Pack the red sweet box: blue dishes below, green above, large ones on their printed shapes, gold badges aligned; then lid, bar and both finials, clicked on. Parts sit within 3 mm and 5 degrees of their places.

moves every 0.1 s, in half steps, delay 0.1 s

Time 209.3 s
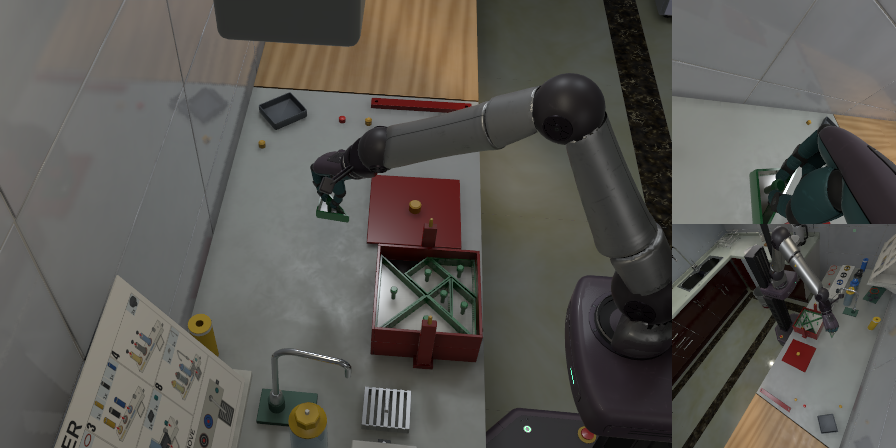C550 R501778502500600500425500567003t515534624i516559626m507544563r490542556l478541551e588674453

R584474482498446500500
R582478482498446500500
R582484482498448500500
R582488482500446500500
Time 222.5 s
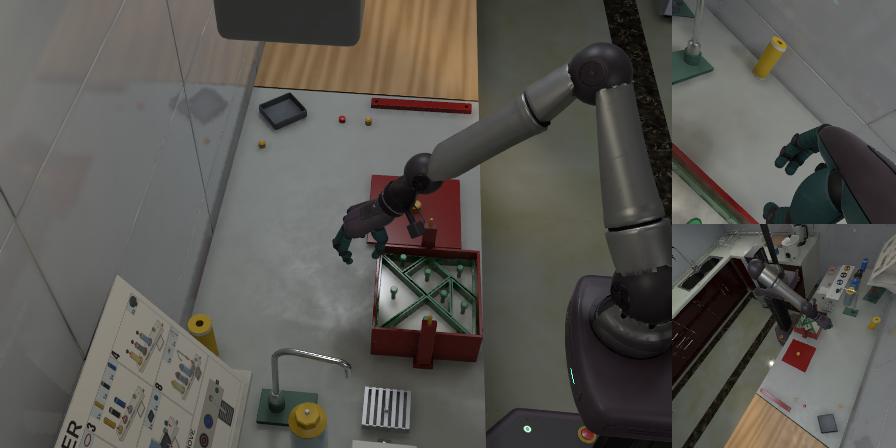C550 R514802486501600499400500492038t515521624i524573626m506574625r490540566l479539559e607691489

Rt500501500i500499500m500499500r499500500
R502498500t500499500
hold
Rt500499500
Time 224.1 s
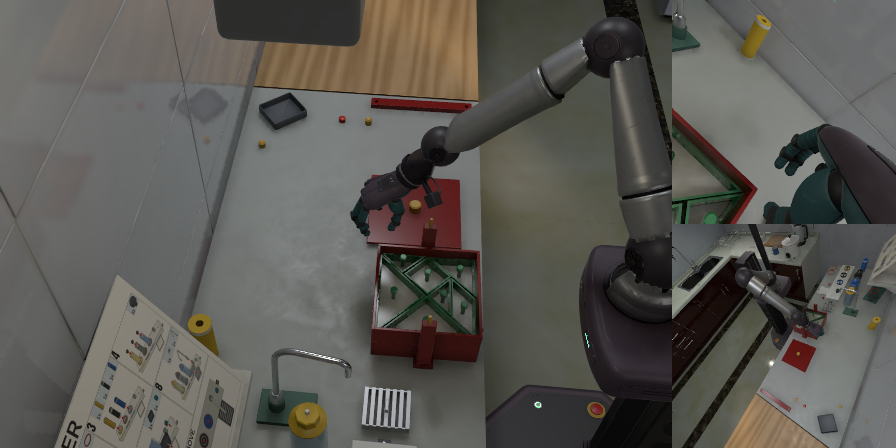C550 R529802512500600500400500492037t515521624i524572626m506573625r490540566l479539559e620691513

B473439500
B474441500
B476446500
B479452501
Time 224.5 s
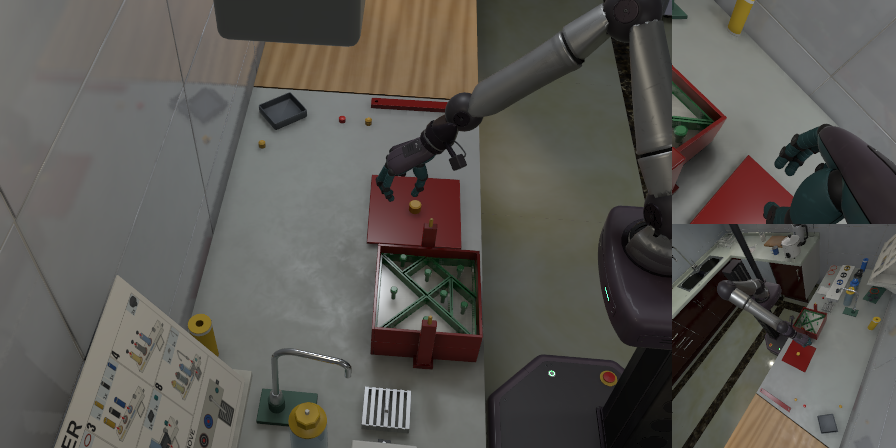C550 R540802533500600500400500492037t515521624i524572626m506573625r490540566l479539559e633691536

B483461501
B488472500
B493484500
hold
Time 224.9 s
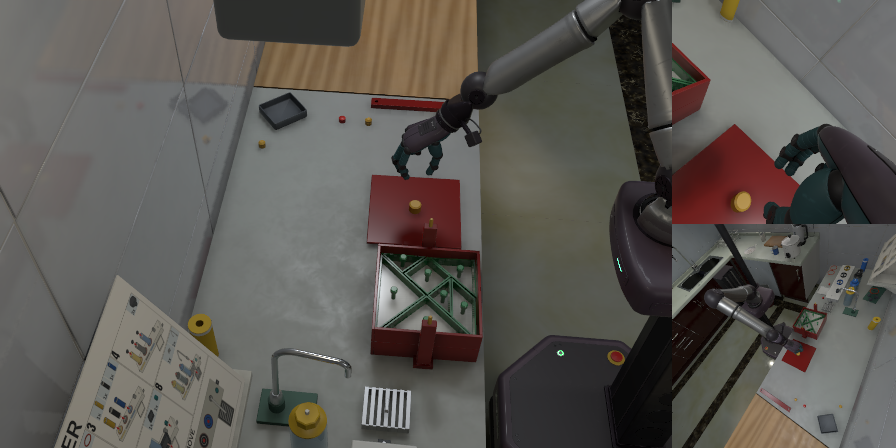C550 R547802545500600499400500491037t515521624i524572626m506573625r490540566l479539559e640691548

hold
hold
hold
hold
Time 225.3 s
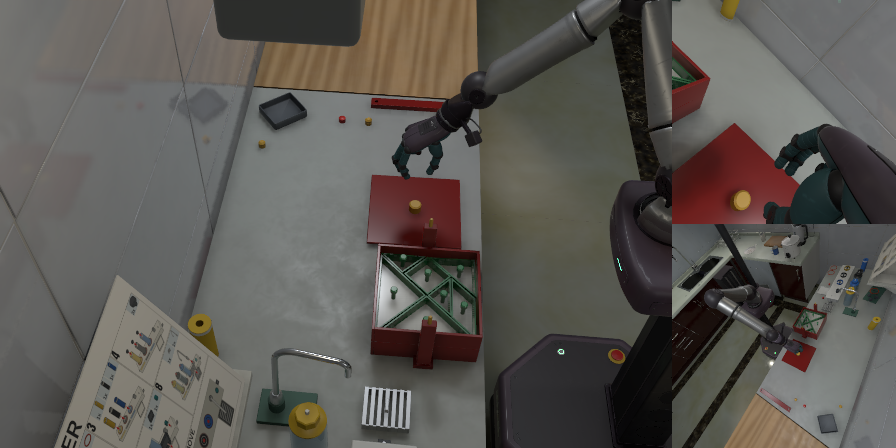C550 R547802545500600500400500491037t515521624i524572626m506573625r490540566l479539559e640691548

hold
hold
hold
R502514498
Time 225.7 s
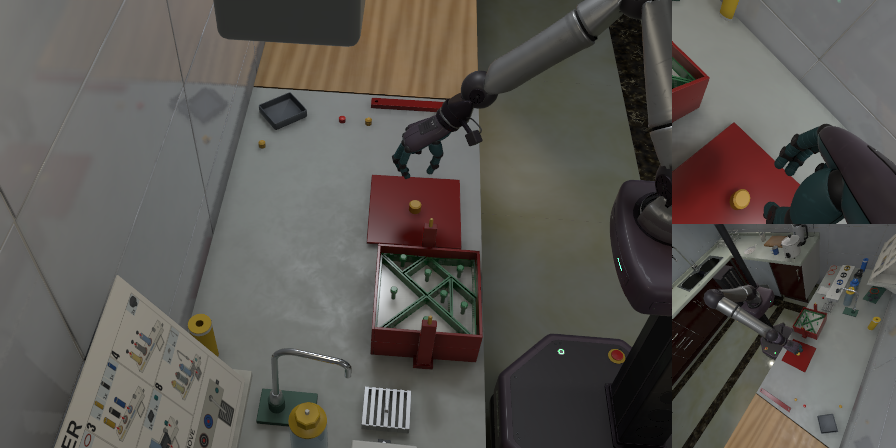C550 R547802545500600500400500491037t515521624i524572626m506573625r490540566l479539559e640691548

R504534497
R503558495
R503574493
R503574493
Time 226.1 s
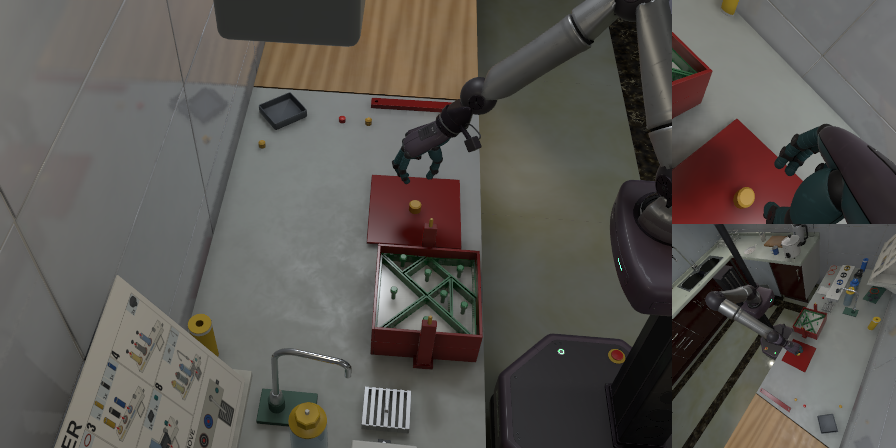C550 R547811544500600499400500491037t515521624i524572626m506573625r490540566l479539559e637695550

R503562493
R501540496
hold
hold
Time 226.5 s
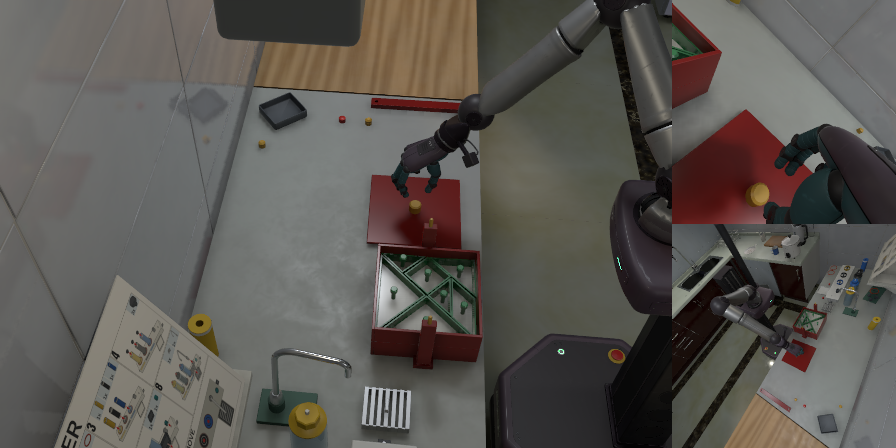C550 R547817544500600500400500491037t515521624i524572626m506573625r490540566l479539559e633699552

hold
hold
R502512500502500502500
R502528500
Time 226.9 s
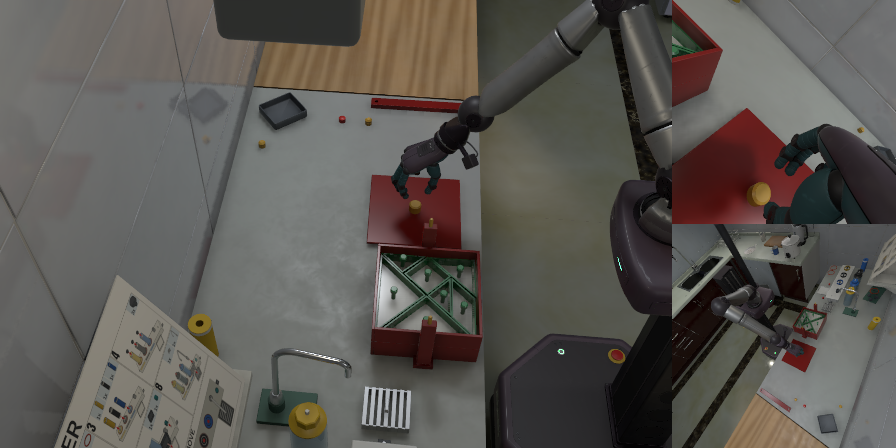C550 R547818544500600500400500491037t515521624i524572626m506573625r490540566l479539559e633700552

R502546498
R502558498
R502556500
R502548500t500504500i500494500m500495500
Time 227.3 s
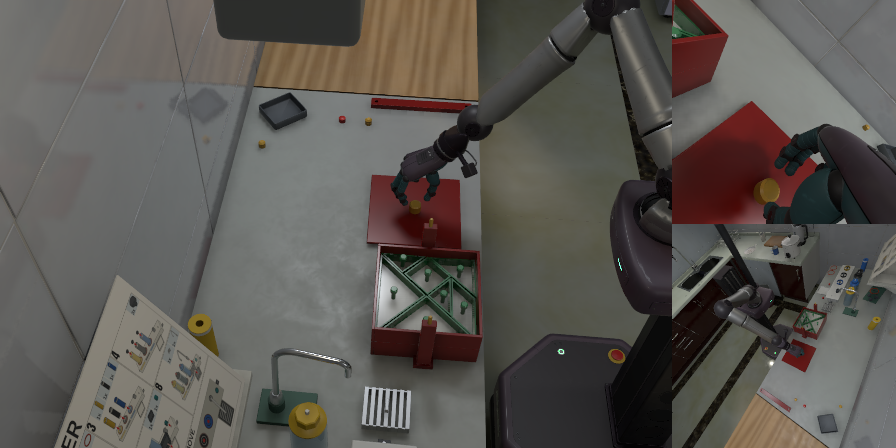C550 R547826544500600500400500491037t515521624i524572626m506573625r490540566l479539559e629705553

R502532500
Rt500504500i500494500m500495500
Rt500503500i500494500m500495500
Rt500503500i500494500m500495500
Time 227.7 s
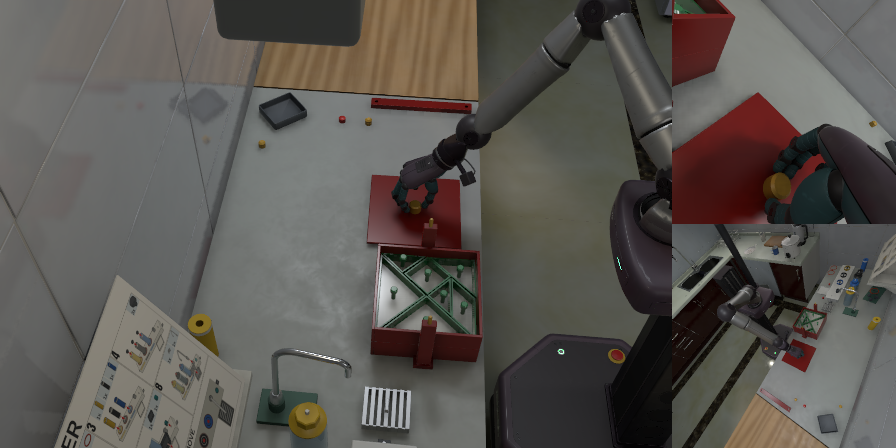C550 R547830544500600501400500491025t515525624i524564626m506566625r490540566l479539559e627708554

Rt500503500i500494500m500495500
Rt500499500i500499499m500495499
Rt500501500i500497499m500499499
Rt500506499i499495499m500498499r500500499
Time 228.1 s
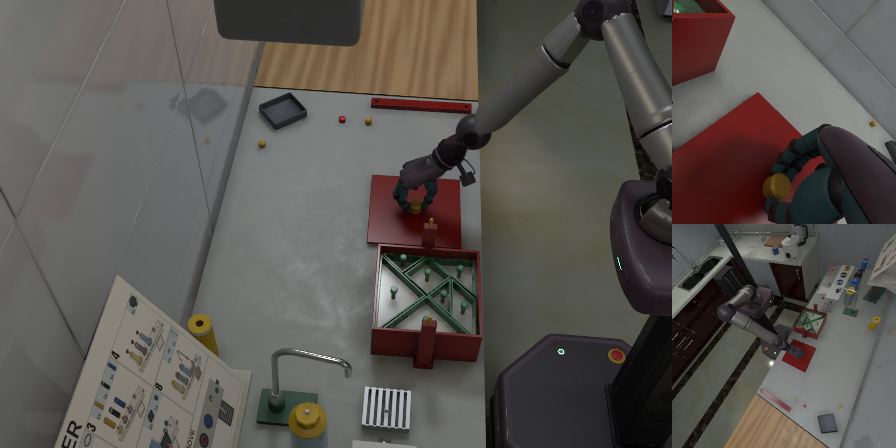C550 R547830544500600501400500491023t515524624i524563625m506563625r490540566l479539559e627708554

Rt501512498i499494499m500497499r500500497l500500497
Rt501510498i499495499m500497499l501500497
Rt501510498i499494498m500496499r500500497
Rr500500497l501501498
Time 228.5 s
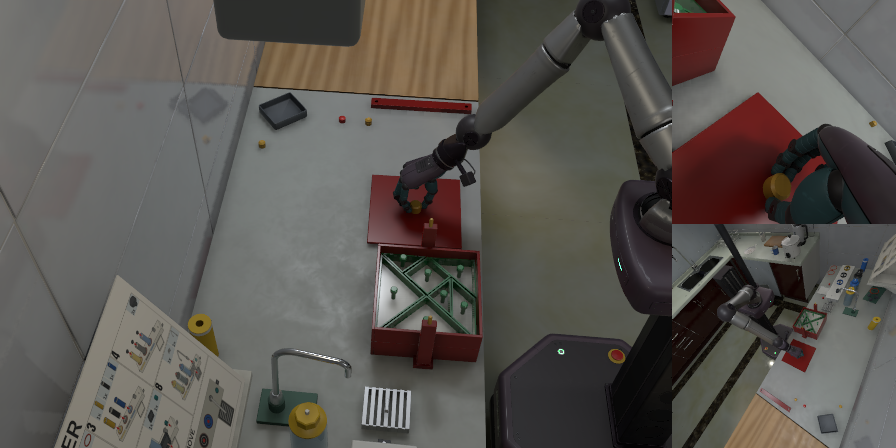C550 R547830544500600501400500491021t515526624i524562626m506563625r491540563l479539557e627708554

Rl500500498
R502488498r500500497l500500498
R502474498t501511497r499500497l500500498
R502454498l500501498
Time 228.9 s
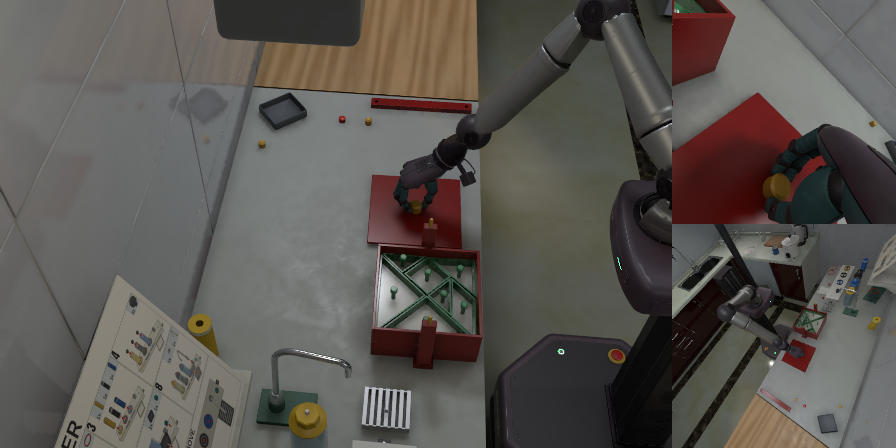C550 R547828544500600501400500491021t515526624i524562626m506562626r490540559l479540554e628707554

R502436498t501512497i499493498m500495498r500501498l500501498
R502416498t501512497i499492498r500501498l500501498
R502398498
R501382496r500501499l500501499
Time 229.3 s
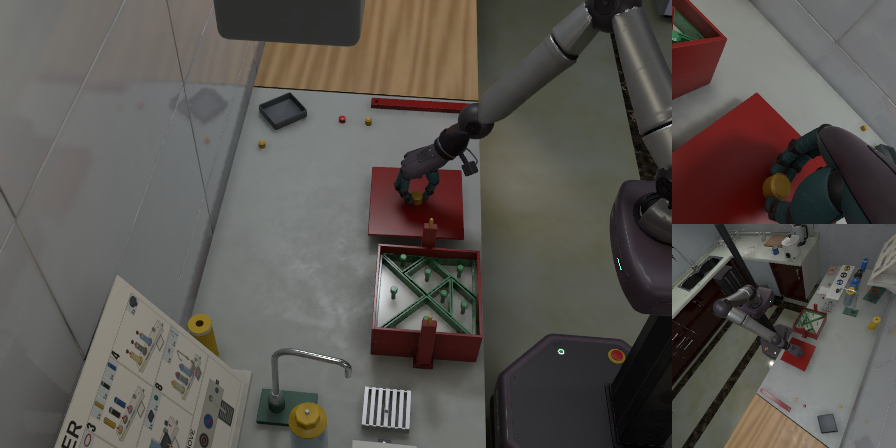C550 R547816544500600501400500491021t515526624i525562626m507562626r490541557l478541552e632699551

R503372492l500501499
R501366482
R502366471r499501499
R503372453
